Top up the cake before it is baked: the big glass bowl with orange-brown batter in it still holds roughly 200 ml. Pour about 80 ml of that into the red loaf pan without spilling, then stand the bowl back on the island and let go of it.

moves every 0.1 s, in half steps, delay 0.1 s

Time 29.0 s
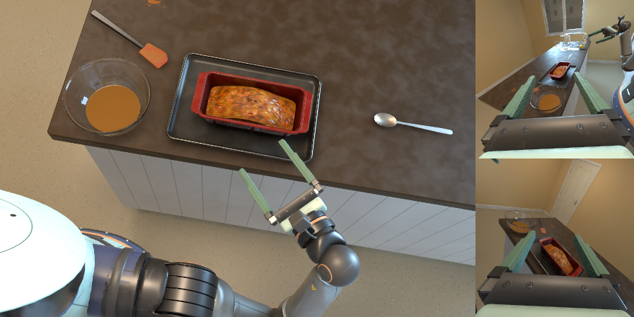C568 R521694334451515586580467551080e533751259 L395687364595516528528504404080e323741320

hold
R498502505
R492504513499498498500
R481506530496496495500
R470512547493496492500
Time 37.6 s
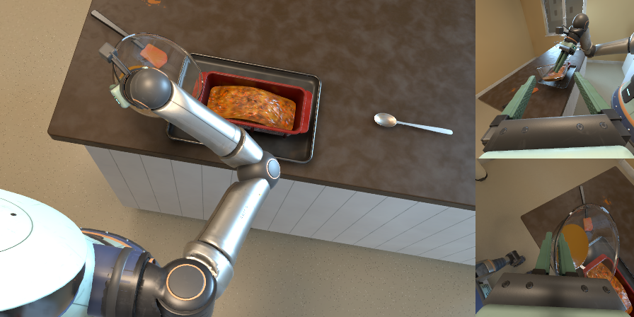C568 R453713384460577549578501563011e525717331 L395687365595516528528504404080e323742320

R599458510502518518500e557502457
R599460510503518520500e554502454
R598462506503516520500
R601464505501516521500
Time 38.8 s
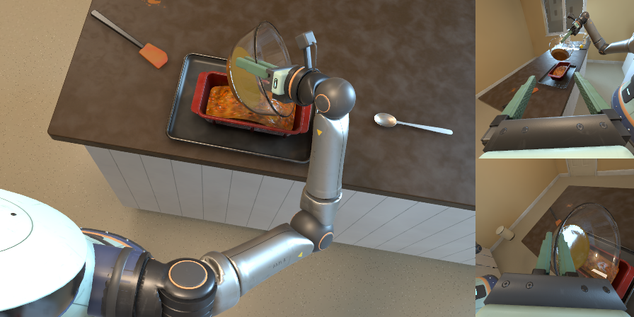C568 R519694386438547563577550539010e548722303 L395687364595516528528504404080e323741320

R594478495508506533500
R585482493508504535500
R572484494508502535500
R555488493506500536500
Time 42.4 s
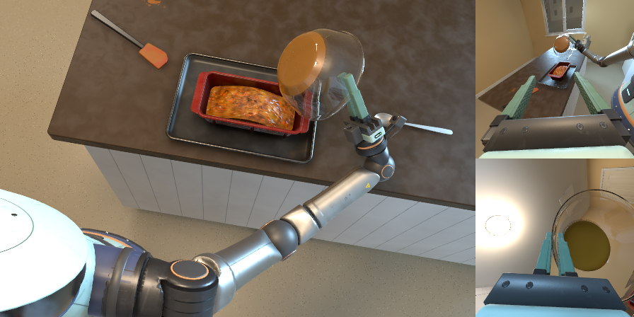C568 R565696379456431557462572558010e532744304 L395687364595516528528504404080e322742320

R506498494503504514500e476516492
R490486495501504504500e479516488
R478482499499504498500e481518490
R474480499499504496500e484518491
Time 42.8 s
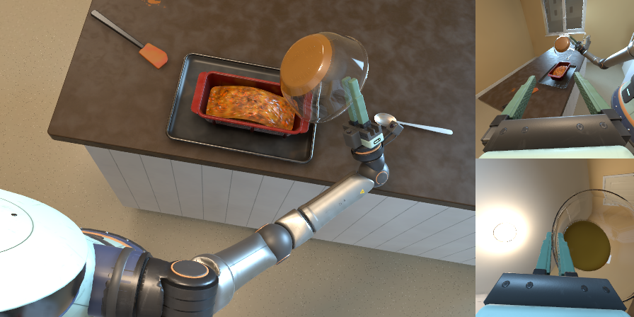C568 R566696378461430560461572558010e530747301 L395687364595516528528504404080e323741320

R474482499499504496500e484516491
R484488497501504502500e485514495
R498494494503502508500e484512497
R514500493503502516500e482512502
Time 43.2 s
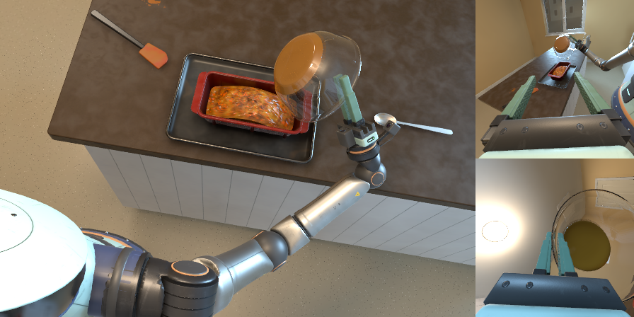C568 R562695378461434564465575556010e528750299 L395687364595516528528504404080e323741320

R525506491506502523500e480510505
R527510493509500525500e479508507
R523510494508500523500e482506510
R516502497e486504509
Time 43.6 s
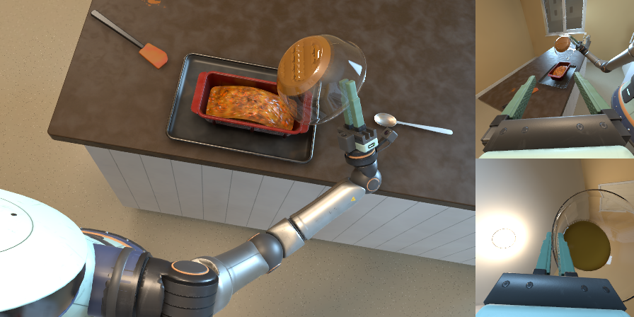C568 R567698377470429563456569557010e525752299 L395687364595516528528504404080e323741320

R503494497e492502507
R487486500504500499500e498500505
R476478504503500490500e501498502
R470476504501500485500e503496503
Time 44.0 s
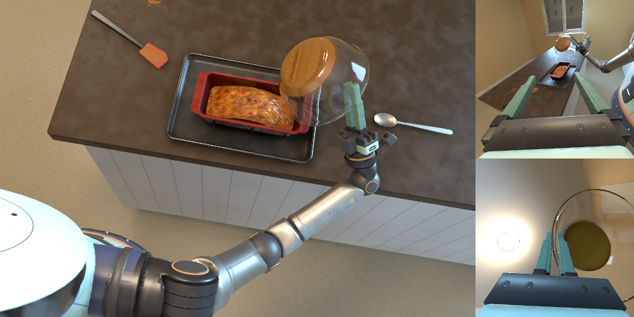C568 R567698377470429564457570557010e526751298 L395687364595516528528504404080e323741320

R472478504502500487500e504496505
R482484502504500494500e500498506
R496490499505500502500e496502508
R511498496507500513500e491504510
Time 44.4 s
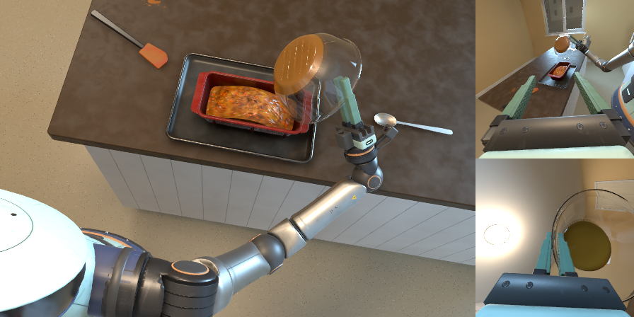C568 R562695378463434565464575556010e527751298 L395687364595516528528504404080e323742320

R523504494507500521500e487504511
R528508494508500523500e485504512
R525510493508500523500e485506512
R515504495e486504509
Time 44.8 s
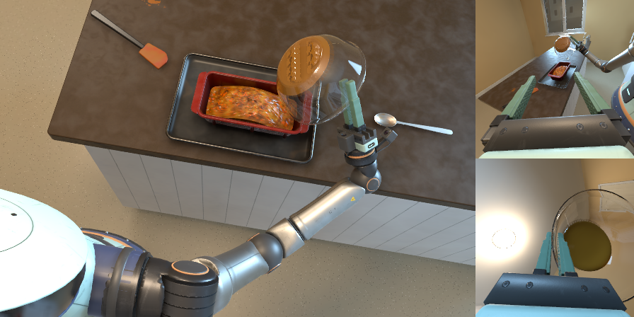C568 R567698377470429563456569557010e525752299 L395687364595516528528504404080e323741320

Re492502507
R488484502503500497500e498500505
R476478504502500489500e501498504
R470476504502500487500e503496503
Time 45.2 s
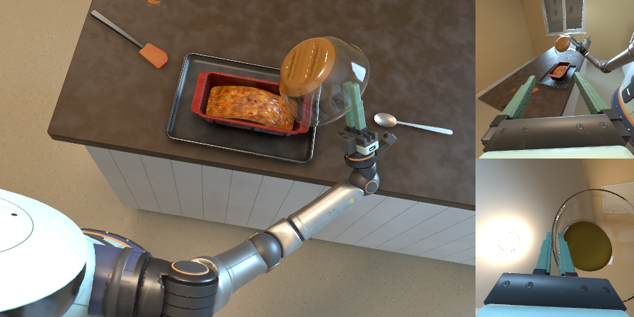C568 R567698377470429564457570557010e526751299 L395687364595516528528504404080e323741320

R472478504502500489500e501496504
R482484502504500492500e499498504
R496490499505500502500e496500508
R511498496507500513500e491504510
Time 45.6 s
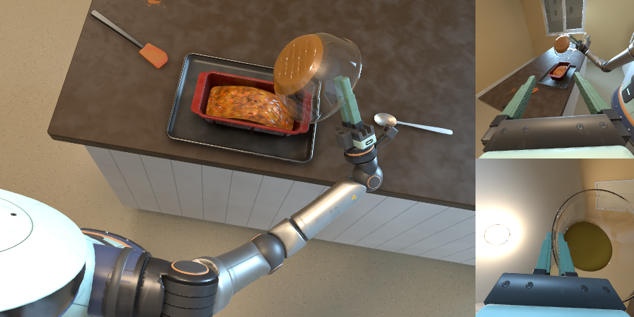C568 R562695378462434565464575556010e527751298 L395687364595516528528504404080e323741320

R523504492507500521500e485506512
R527510493508502523500e485506512
R526510495508502523500e486506514
R516504497506500517500e489504510
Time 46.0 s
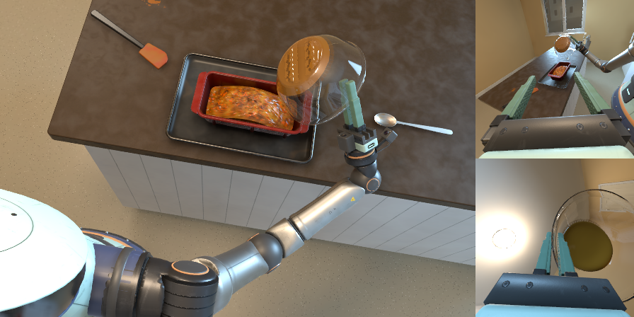C568 R567698377471428563456569558010e525752299 L395687364595516528528504404080e323741320

Re494500508
R487484500503500497500e500498506
R475478502502500489500e504498505
R470476504501500485500e506496504
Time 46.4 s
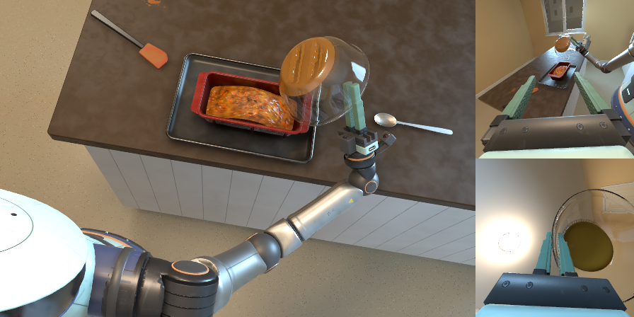C568 R567698377470429564457570557010e526752298 L395687364595516528528504404080e323741320

R472478504502500487500e504496505
R482484502504500492500e500498506
R496490499505500502500e496500508
R511498496507500513500e491502510
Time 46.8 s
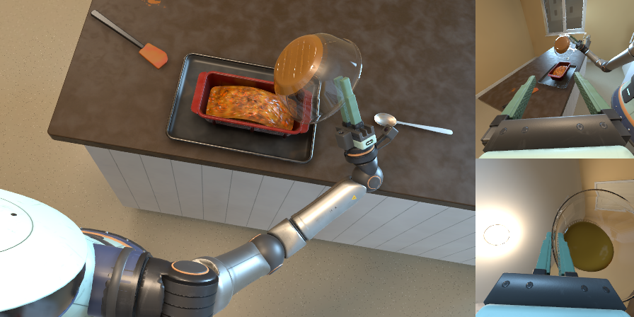C568 R562695378463434565464575556010e527751298 L395687364595516528528504404080e323741320

R523504494507500521500e487504511
R528510494509500525500e485506512
R525510493508500523500e485506512
R515502495508500516500e489504510
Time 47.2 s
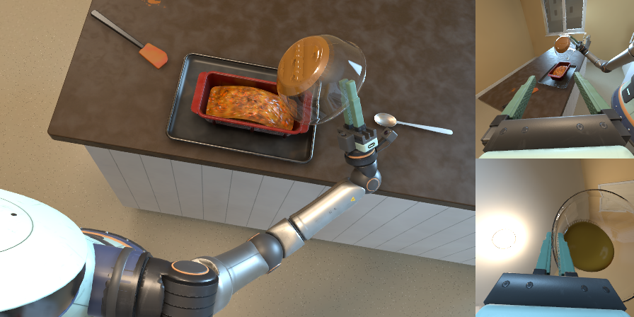C568 R567698377471428563456569557010e525752299 L395687364595516528528504404080e323741319

R503494497505500507500e494502508
R488486502503500497500e498500507
R476478504502500489500e501496504
R470476504502500487500e503496503
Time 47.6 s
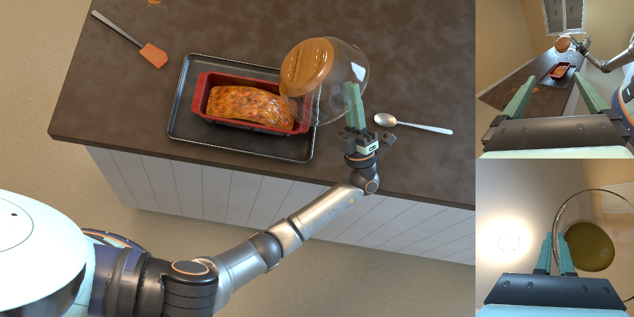C568 R567698377470429564457570557010e526751299 L395687365595516528528504404080e323741320

R471478502502500487500e503498503
R482484502e500500506
R496490499e496500508
R511498496507502513500e491504510
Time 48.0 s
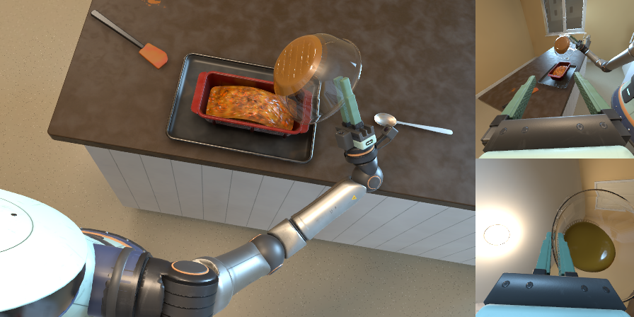C568 R562695378463434565464575556010e527751298 L395687364595516528528504404080e323741320

R521504495509502518500e487504511
R516502497507500514500e491502512
R506496498e495500510
Re494502508
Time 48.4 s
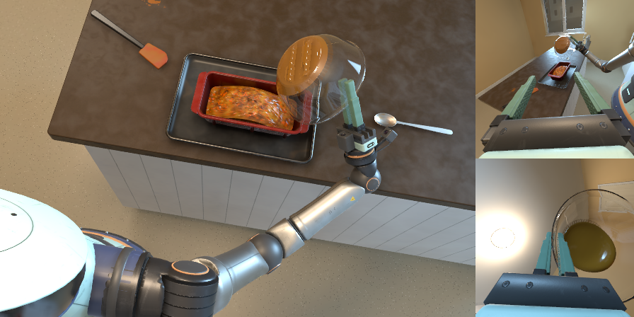C568 R565697377468430564459571557010e526751298 L395687365595516528528504404080e323741320

Re494502506
Re494502506
Re494500506
R499494498505500507500e493502511
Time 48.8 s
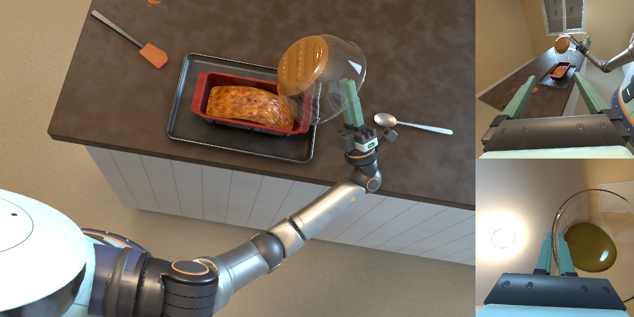C568 R565697377468430564459571557010e526751298 L395687365595516528528504404080e323741320

R509500497507500513500e491502510
R520506495507500519500e489504510
R518504496506500517500e489504510
Re493502509
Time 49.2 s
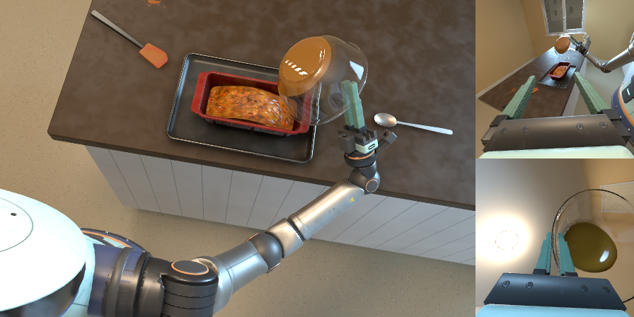C568 R568698376472428563454568558010e525752299 L395687365595516528528504404080e323741320

R489486500504500499500e498500507
R477478502503500490500e502498506
R472476504502500487500e504496505
R470476504502500487500e504496505
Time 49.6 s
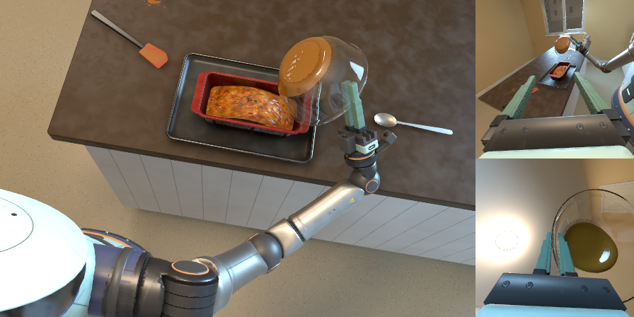C568 R565697377468430564458571557010e526751298 L395687364595516528528504404080e323741320

R480482503504500492500e502498506
Re498500507
R509496497506502511500e493504509
R521504495507500519500e487504511
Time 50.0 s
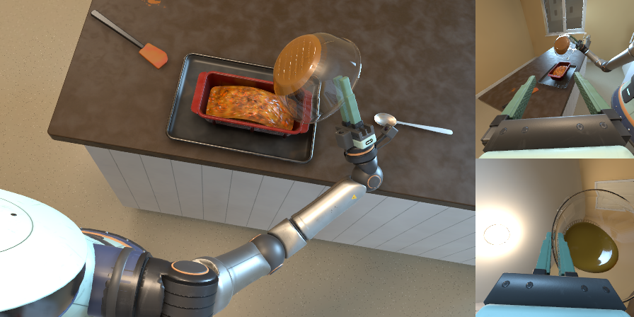C568 R562695378463433565463574556010e527751298 L395687365595516528528504404080e323741320

R527510493508500523500e486504514
R525510493508500523500e485506512
R518504496509500518500e487504511
R506498498e493502509
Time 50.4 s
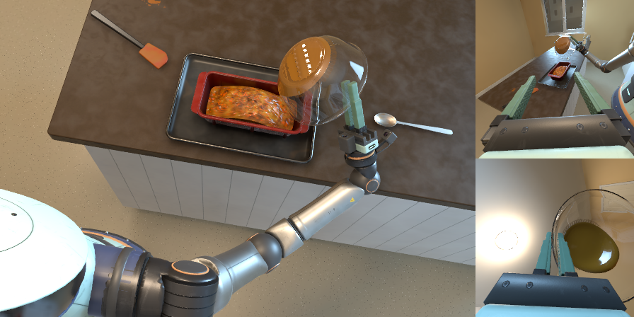C568 R568698376472428563454568558010e525752299 L395687365595516528528504404080e323741320

R489486500504500499500e498500505
R477480502500500489500e501498504
R472476504501500485500e504496505
R472476504502500487500e504496505
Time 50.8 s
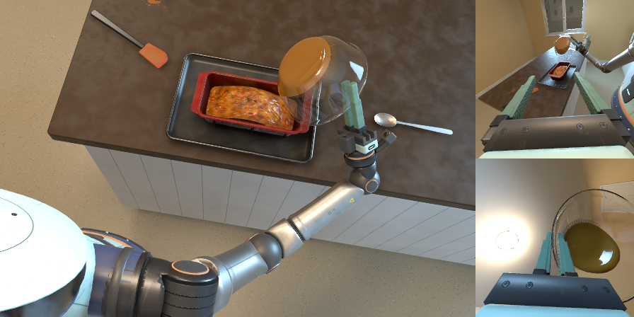C568 R565697377468430564459571557010e526751298 L395687364595516528528504404080e323741320

R480482503504500492500e499498504
Re496500508
R508498497506500511500e491504510
R521502495507500521500e487504511
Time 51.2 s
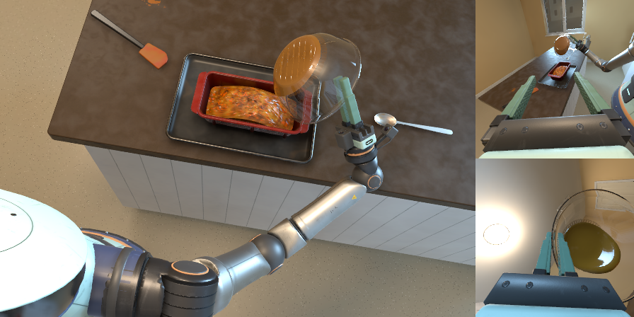C568 R562695378463433565464575556010e527751298 L395687364595516528528504404080e323741320

R527508493509500525500e485506512
R528510494508502523500e485506512
R518506496508502516500e489504510
Re493502509
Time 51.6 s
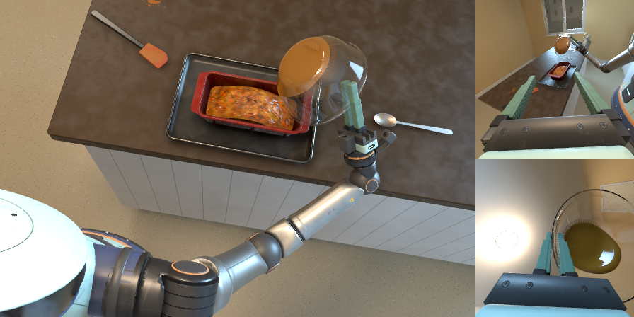C568 R568698376473427563455568558010e525752299 L395687365595516528528504404080e323741320

R489488500504498499500e498500507
R478478504501500491500e503498508
R472474504502500487500e503496503
R471476502502500487500e505496502
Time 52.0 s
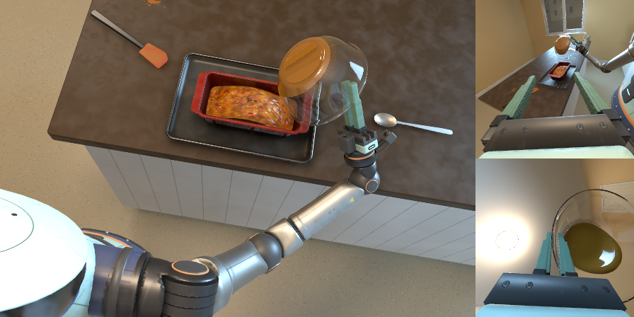C568 R565697377468430564459571557010e526751298 L395687365595516528528504404080e323741320

R481484500502500493500e501498504
R492490501e496500508
R508496497508500510500e491502512
R521502495509500518500e488504513
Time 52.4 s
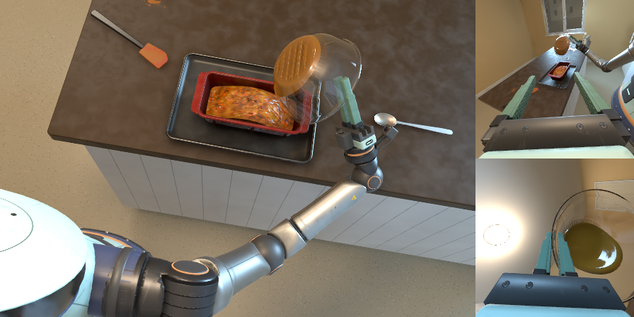C568 R562695377463433565463575556010e527751298 L395687364595516528528504404080e323741319

R528508494508500523500e485504512
R526512495508500523500e485506512
R518506496507500519500e486506509
Re492502507
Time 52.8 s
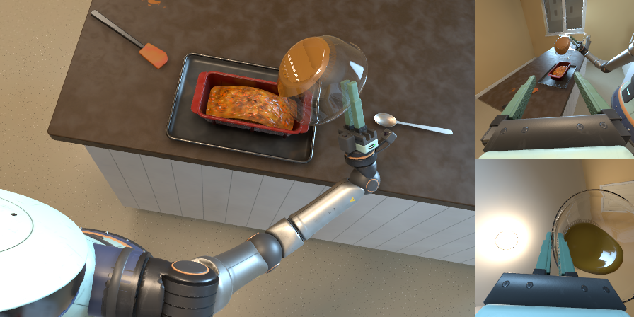C568 R568698376472427563454568558010e525752299 L395687364595516528528504404080e323741320

R491486499504500499500e498498505
R477480502502500489500e502498506
R472476504502500487500e504498505
R472476504502500487500e503496503
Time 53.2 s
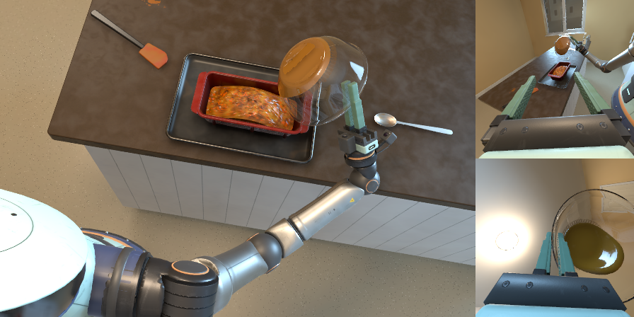C568 R565697377468430564459571557010e526751298 L395687364595516528528504404080e323741320

R479482501504500492500e499498504
Re496500508
R508496497506500511500e493502509
R521502495507502519500e488506513
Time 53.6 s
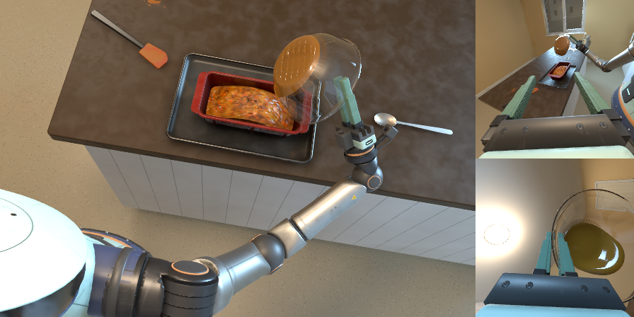C568 R562695377463433565463574556010e527751298 L395687365595516528528504404080e323741319

R528508494508502523500e485506512
R528512494509500525500e487506511
R518504496509500518500e489504510
R506496498505500509500e493502509
